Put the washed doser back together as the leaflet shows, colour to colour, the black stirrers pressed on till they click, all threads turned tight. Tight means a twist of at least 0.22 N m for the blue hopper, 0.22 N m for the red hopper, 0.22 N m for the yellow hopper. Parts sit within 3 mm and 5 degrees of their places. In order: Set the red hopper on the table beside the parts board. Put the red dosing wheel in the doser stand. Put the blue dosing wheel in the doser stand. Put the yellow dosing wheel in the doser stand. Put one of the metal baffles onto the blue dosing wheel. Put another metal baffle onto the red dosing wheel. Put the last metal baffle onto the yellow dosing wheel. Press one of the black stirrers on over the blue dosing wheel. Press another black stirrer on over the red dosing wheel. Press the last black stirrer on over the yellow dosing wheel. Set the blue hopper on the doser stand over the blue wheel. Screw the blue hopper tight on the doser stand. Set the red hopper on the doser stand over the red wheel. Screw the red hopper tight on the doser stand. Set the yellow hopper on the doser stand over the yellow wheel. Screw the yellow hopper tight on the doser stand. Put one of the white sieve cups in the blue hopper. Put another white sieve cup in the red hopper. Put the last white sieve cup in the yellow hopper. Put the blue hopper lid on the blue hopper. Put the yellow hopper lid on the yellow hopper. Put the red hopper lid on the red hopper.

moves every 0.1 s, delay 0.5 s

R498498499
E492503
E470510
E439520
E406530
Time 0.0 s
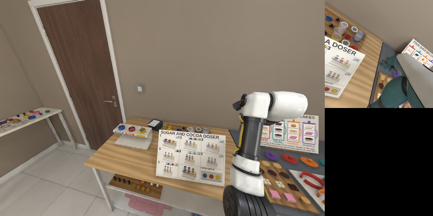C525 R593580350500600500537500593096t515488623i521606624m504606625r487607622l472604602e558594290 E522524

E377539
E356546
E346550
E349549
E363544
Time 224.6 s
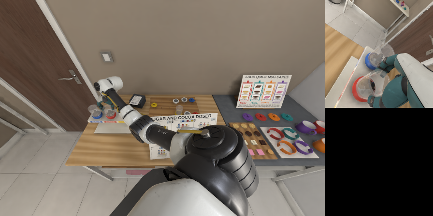C547 R408635375500600500401500516050t514515624i524581625m506580625r490540561l479540555e480602315 E451547

R500499498501556499500t502520497i499488499m500488498l500501499
R500499499501550499500i499489498r499501499l500501499
R500499499501544499500m500490498
R500499499500540500500t502516498i499492499m500492498
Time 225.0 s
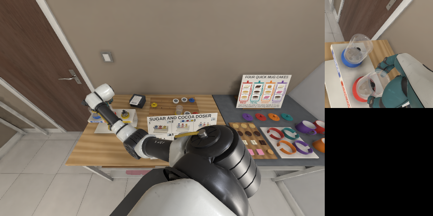C547 R408635375500600499442501582051t515514624i524581626m506580625r491540558l479541553e476609301 E451547

R500499499500530500500t501507499i499497500m500497499
R500498499500519500500t501500500i500501500m500501500r501499501
R500498499500499500500t501498500i500503500m500503500
R500498499500482500500t501496500i500506500m500505500
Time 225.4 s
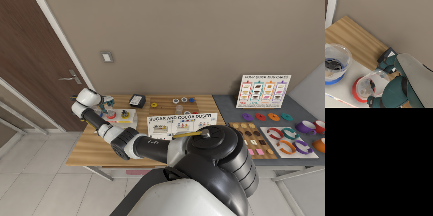C547 R408635375500600500510500600050t515514624i524580626m506579625r490541557l478542551e467601298 E451547

R501498498500471500500t501495500i500506500m500507500r500500503l500500502
R501498498501467500500t500495500i500504500m500505500r500499504l501498505
R501498498501459500500t500498500i500501500m501502500l500498503
R500499499500450500500r499500505l501498505
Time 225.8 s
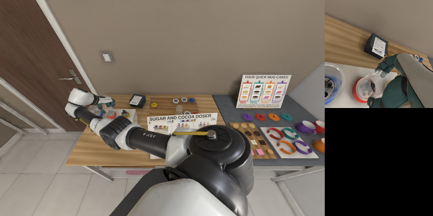C547 R408635376500600500543500590052t514512624i524580625m506579625r490541557l478542551e461588302 E451547

R501498499500445500500t500501500l500499504
R500498499500444500500r499501503
R500498499501443500500i499500500r500500502
R500498499500440500500t500501500i499499500m500499500r500500502l500500501
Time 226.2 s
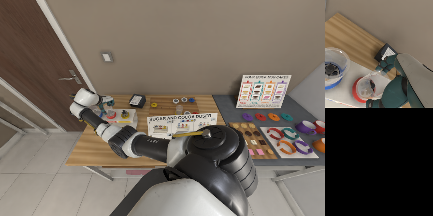C547 R408635375500600500506500600064t515507624i524586625m506586625r491540560l479541554e466599299 E451547

R500498498500439500500t500505500i500495500m500495500
R500497499499439501500i500495500
R500497499499450501500t500505500i500495500m500495500
R501496499499469501500t500504500i500495500m500495500
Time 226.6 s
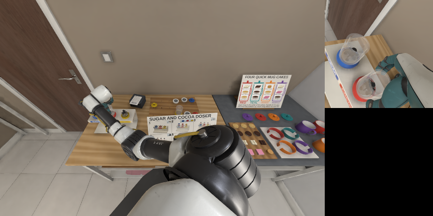C547 R408636375501600500438501578063t515507624i524586625m507586625r490540564l479539558e475608300 E451547

R501498497499499500500t500504500i500499500m500499500
R501498497500531500500t500508499i500496499m500496499r500500499
R501499497500552500500t502522496i499489498m499489497r500500497l501500498
R501498497500559500500t504534491i498482497m499482495
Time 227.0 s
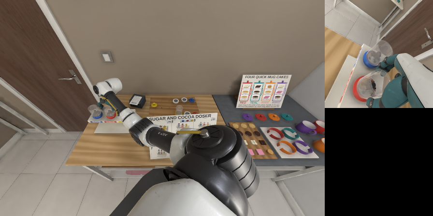C547 R408636375501600501400501508055t515511624i524582625m507582625r490540566l478539559e480604313 E451547

R500498498500560500500t505531493m499483496r500500497l501500497
R499498498501560500500t504528494m500483496r500500497
R499498499501558500500t504523496i499486499m500487497l501500498
R499498498501557500500t503519497i499489499m500490498r500500497l500500498
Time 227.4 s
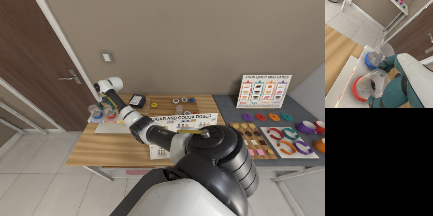C547 R408636375501600500402501518051t514515624i524581625m507581625r490540566l478539559e481603314 E451547

R500498499501555499500t503515498i499491500m500492499l500500498
R499498499501549499500t502512499i499493500m500494499r500501497l500500498
R499498499501544499500t502510499i499494500m500495499r500501497l500501498
R499498499500539500500t502508499i499496499m500497499
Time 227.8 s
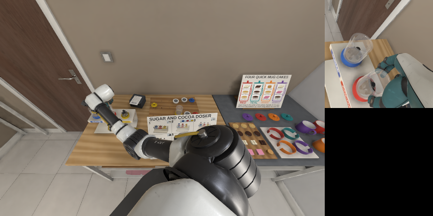C547 R408636375500600499444500583049t514516624i524580625m506579625r490540562l479539556e476609301 E451547

R500498499500529500500t501504500i500499500m500499500r500499500l501500500
R500498499500518500500t501500500i500501500m500501500r500499502l500499501
R500498499501498500500t501498500i500504500m500503500
R500498499500481500500t502496500i500505500m500505500l500500501
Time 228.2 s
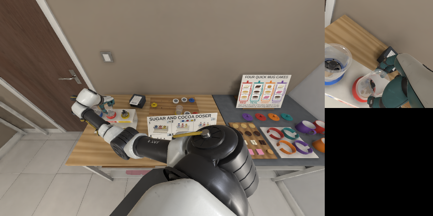C547 R408636375500600500511500599050t514514624i524579626m506578625r490540559l479540554e467601298 E451547

R501498498500470499500t502494500i500506500m500507500r500500503l500500503
R501497498500466499500t501496500i500503500m500505500r500501503l501500504
R501498498501459500500t500498500r500501503
R501498499500452501500r500501503l501499502
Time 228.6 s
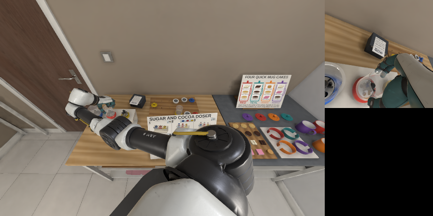C547 R408636375500600500544500590053t513512624i524580626m506579626r490540559l479540553e461588302 E451547

R501498499500447500500t500501500r500500502l500500502
R500498499500445500500r500500502
R500499499500443500500r500500502
R500498499500441501500t500501500i500499500m500499500l500500501
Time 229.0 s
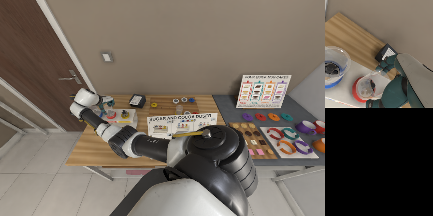C547 R408636375501600499505500600064t515507624i524586626m506586625r490540562l479539557e466599299 E451547

R500498499500439501500t500505500i500495500m500495500
R500497499500438501500
R500497499499450501500t500505500i500495500m500495500
R500497498499469501500t500504500i500500499m500495500
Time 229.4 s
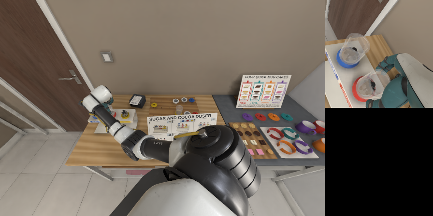C547 R408636375501600500438501578063t515507624i524586626m506586625r490540565l479539559e475608300 E451547

R500497497499486500500t500504500i500501500
R501497497500495500500t500508499i500496500m500496499
Rt501523496i499487499m500489497r500500497l500500498
Rt502536490i498480497m500482494l501500497
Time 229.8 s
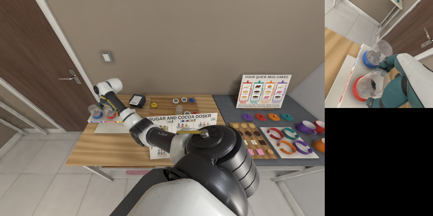C547 R408636375500600501400500508056t515511624i524582626m506582625r490541566l479539560e480605313 E451547

Rt503533491i498482497
R500498498500505500500t502529494i499483498m501484496r500500497l501501497
R500498498500524499500t502524495i499485498m501486497
R500498498500544499500t502518497i499489499m501489498r500500497l500500498
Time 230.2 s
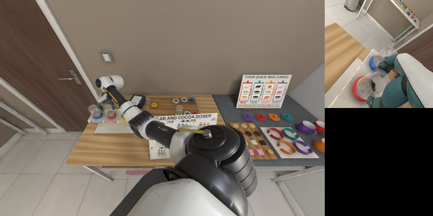C547 R408636375500600501401500489051t515514624i524582625m505580626r490541566l479539560e480598318 E451547

R501499498500557500500t502514498i498492499m500492498r499500497l500500498
R501499498500559501500t502510499i498494499m500494499l500500498
R500498498501550500500t502508499i499495499m500495499r500501497l500501498
R500498498501540500500r500501498l500501498
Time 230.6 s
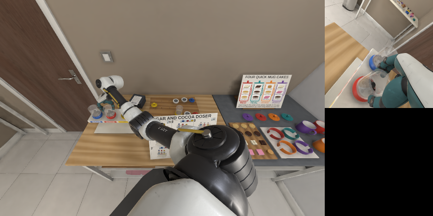C547 R408636375500600500400500494049t514516624i524580625m506579625r491541562l479540556e480599318 E451547

R500498499501533499500t503512499i499493500m500492499
R500498499500532499500t503516498i498491499m500491498r500501499l500501499
R500498499500531499500t503518498m500490498l500501499
R500498498501531500500r500501499
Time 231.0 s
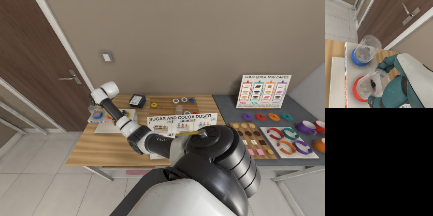C547 R408636375500600499422500562050t514515624i524581625m506580625r490540559l479540554e479609306 E451547

R500498498501531500500t503517497m500491498r499501499
R501498499501531500500
R501498499500531500500t506515498i499493499m499492498
R501498499500530500500
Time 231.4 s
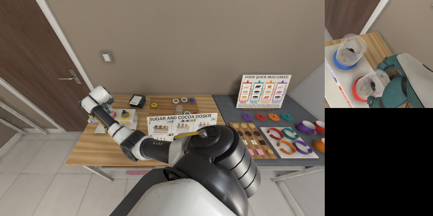C547 R408636375500600499458501591050t515514624i524580625m506579625r490542557l478541552e474608299 E451547

R501498499500524499500t509515499
R500498499500517499500t511515499i498494500
R500498499500500500500t512515499m500493499
hold
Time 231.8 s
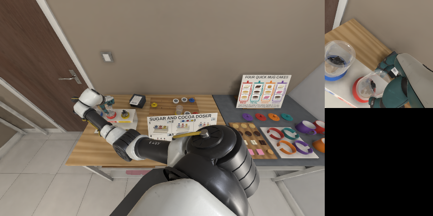C547 R408636375500600500497500600050t511514624i524579625m507579625r490543556l478542551e469603298 E451547

hold
hold
hold
R500498499500500500500i498494499m499495499
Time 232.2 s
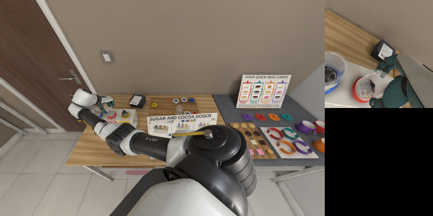C547 R408636376501600500525500597050t510513624i525579625m506578625r490543556l478542551e464596300 E451547

hold
Rt510515498
hold
hold
Rt506508500i499496500m500497500
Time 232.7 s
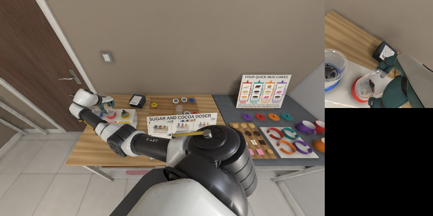C547 R408636376500600500519500598050t512513624i524579626m506578625r490543556l478542551e465597300 E451547

Rt500501500i500499500m500499500
Rt500498500i500502500m500502500
Rt500496500i500504500m500504500
Rt502494500i500507500m500509500r500499502l500499501
Rt503495500m500507500l501498503
R500499498t503498500r500498506l500499503
Ri499501500m501501500r500499504l501499505
R500495498
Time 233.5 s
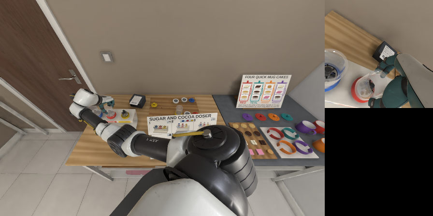C547 R409636376500600500518500598052t511512624i524580625m506578626r490543556l478542551e465598299 E451547

R499488498r500500502l500500503
R500480498r500500502l500500502
R502473498500498501500
R508467500500493501500t500497500i500503500m500503500r500500502
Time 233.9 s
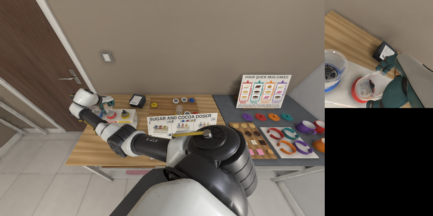C547 R409636375500600500519500598065t514506624i524586625m506586626r490541559l478540554e465597299 E451547

R518464504500487500500r500500502l501500501
R530466510501482500500t500498500i500502500
R539471516501480500500r500500502
R543478520500480500500l500499501
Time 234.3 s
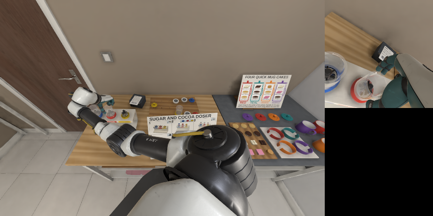C547 R409632375500600500519500598065t515507624i523587625m507587626r490540563l478540557e465597299 E451547

R545485524500480499500
R546492527500479499500
R548496529500479500500
R549501530500479500500
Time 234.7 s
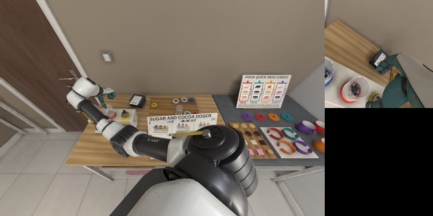C547 R415620378499600500504500600070t515504624i524589625m507589626r490540565l479540559e468600300 E451547

R550506529500480500500
R552510528500480500500
R553511526500481500500
R553513524500482501500
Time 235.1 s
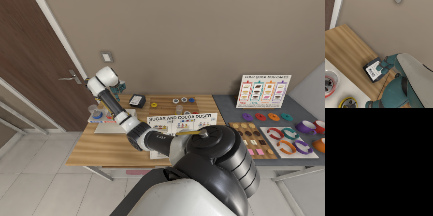C547 R432614387500600500476500597070t515504624i524589625m507589626r490540566l478539560e480607310 E451547

R554514521500483501500
R556515518500483501500
R557515515500483500500
R557516512500484500500
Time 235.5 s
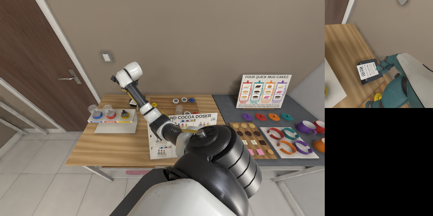C547 R451617400500600500450500586070t515504624i524589625m507589626r490540566l478539560e504610324 E451547

R557517510500484501500
R557518507500484501500
R557519505500484501500
R557521503500484500500
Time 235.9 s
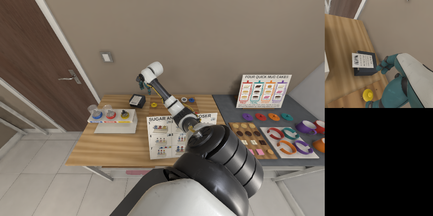C547 R469622408500600500432500574070t515504624i524589625m507589626r490540566l478539560e532605332 E451547

R556523500500485500500
R554525495500487500500
R552528490500488500500
R547531486500490500500
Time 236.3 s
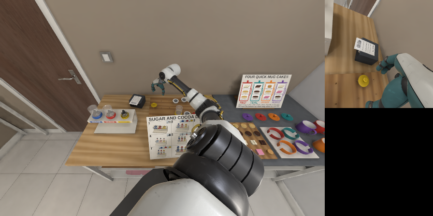C547 R494630414500600500416500554070t515504624i524589625m507589626r490540566l478539560e556593334 E451547

R537533483499492500500
R526531483499494500500
R516526484500496500500
R509518488
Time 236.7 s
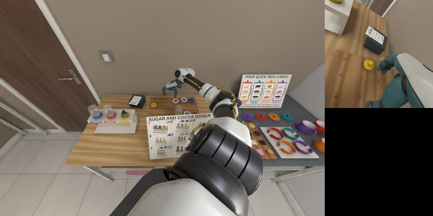C547 R516640415500600501407500536070t515504624i524589625m507589626r490540566l478539560e568582334 E451547

R504510492500499500500
R501505495
hold
hold
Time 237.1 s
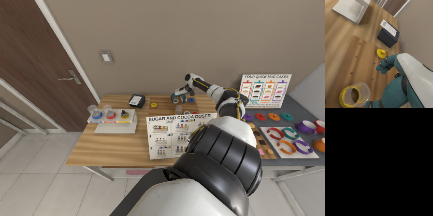C547 R531651411500600500403500525070t515504624i524589625m507589626r490540566l478539560e572580332 E451547

hold
hold
hold
R499497498
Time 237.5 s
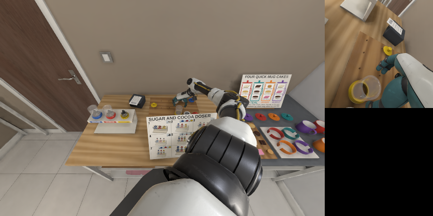C547 R535659408499600500403499523070t515504624i524589625m507589626r490540566l478539560e572582331 E451547

hold
R499497498
hold
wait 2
R500499499
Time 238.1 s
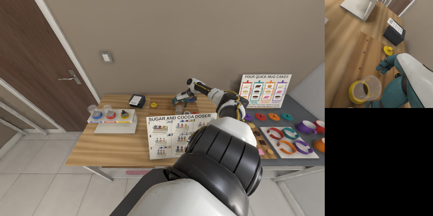C547 R535659407499600500403499522070t515504624i524589625m507589626r490540566l478539560e572582331 E451547

R500502499
R500506499
R500509499
R499513499
R499515498
R499516498
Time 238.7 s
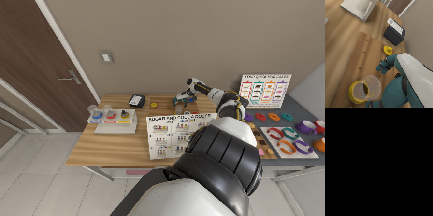C547 R535659408499600500403499522070t515504624i524589625m507589626r490540566l478539560e572582331 E451547

R499512498t500506500i500494500m500494500
R499508498t500512500i500488500m500488500
R499504498t500502500i501500500m500499500
Rt501512499i500495500m500495499r500500498l501500499
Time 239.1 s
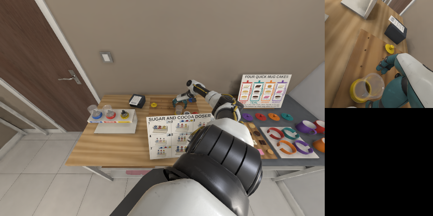C547 R535664408499600500403499522070t515504624i524589625m507589626r490540566l478539560e569587331 E451547

Rt502525496i499490499m499490497r500500497l501500497
Rt504541489i498478497m499479495
Rt503538488i498480496m499480494r500500497
Rt502536489i498479496m500479494r500500497l501501497
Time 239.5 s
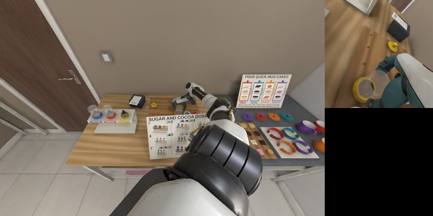C547 R535669408499600500403499522055t515512624i524582626m507582626r490540566l478539560e565591331 E451547

Rt501531492i499482497m500482496
Rt501525494i499486498m500485497r500500497
R500495498t500517497i499490499m500490499r500501497l500500498
R500490498500500499500t499512498i499493499m500492499l500500498
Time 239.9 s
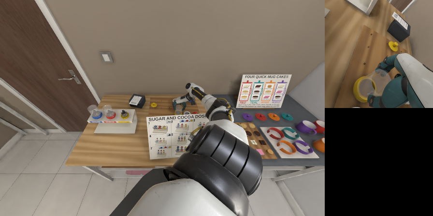C547 R535670408499600500403499522049t516517624i524581626m506581625r490540564l479539557e564592331 E451547

R495482497t499509499i499495500m501494499r500501497l500500498
R487475496500499500500t499507499i500496500m501495499l500501498
R474469493500498500500t500509499m500494499r500501498
R461466490500498500500t501514498i499494499m500492498
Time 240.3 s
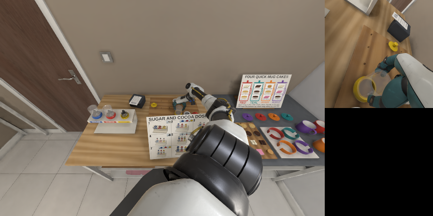C547 R535670408499600500403499522049t516516624i524580625m506581625r490540561l479540555e565592331 E451547

R451464487500498500500t501518497i499492499m500491498r500501499l500501499
R448464487500498500500t501519497m500490498r499501499
R448465487500498500500i499492499
R447464487
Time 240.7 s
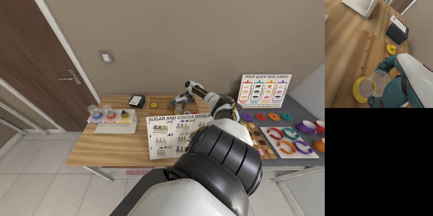C547 R532663407500600500402500522051t514514624i524580626m507581625r490541557l479540552e569588330 E451547

R449465485500499501500
R449465483500498501500
R449466480
R449467479
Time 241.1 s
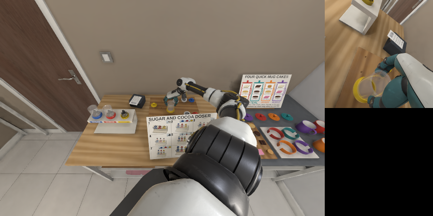C547 R514650403501600500402501519050t515515624i524580625m506581625r490542556l478541551e573582331 E451547

R449467478
R449467478500501500500
R449469478
R448470478500502500500t501517497i499493499m500491498r500501500
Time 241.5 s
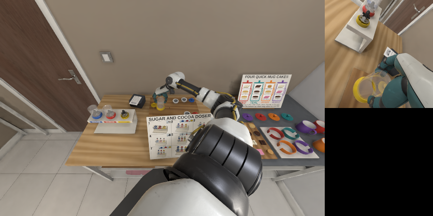C547 R494637397500600500401500517050t515515624i524579625m506581625r489542556l478542551e568586332 E451547

R447471477500502500500
R447473477
R446478477500501500500
R445485479500501500500
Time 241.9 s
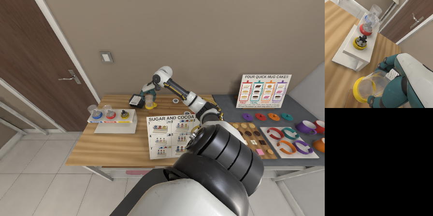C547 R474624388500600500402500517050t515515624i524579625m506581625r489542556l478542551e555597332 E451547

R450497484
R458510491501501500500
R471519498
R483520501501502500500t502518497i499492499
